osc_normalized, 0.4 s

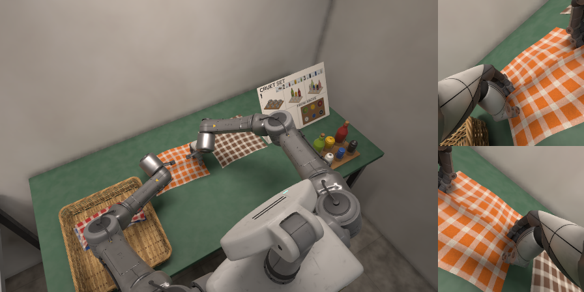R 747 -117 19, -10 0 -99, 99 -6 -10, 34, tips 14 25 134, 25 76 135, 6 76 135, -12 77 131. L 761 89 19, -10 1 -99, -99 7 10, 35, tips 14 -25 134, 25 -75 135, 6 -77 135, -11 -77 131. Base. Camera -41 192 1165, 55 -30 -78, -50 -87 -1

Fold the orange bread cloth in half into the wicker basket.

[0.017, -0.003, -0.007, 0.001, -0.045, -0.011, 0.48, 0.004, 0.021, -0.005, 0.000, -0.022, -0.002, -0.004, -0.008, -0.001, 0.000, -0.034, 0.000, 0.017, -0.005, -0.005, 0.003, -0.044, -0.001, 0.49, 0.003, -0.019, -0.001, -0.001, 0.021, 0.000, 0.000, 0.026, -0.001, 0.000, 0.023, 0.000, 0.000, 0.000, 0.000]
